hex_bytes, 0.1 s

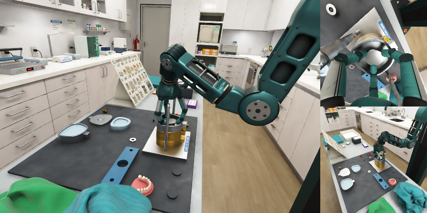R 52 296 595, 9 99 -5, 19 -6 -98, 40, tips 0 -27 152, 26 15 152, -24 14 152. Base. Camera 1287, 2 38 93, 100 -5 0

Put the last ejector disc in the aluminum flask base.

800800800800800800D2380075F8478C787387A73986087A800800800
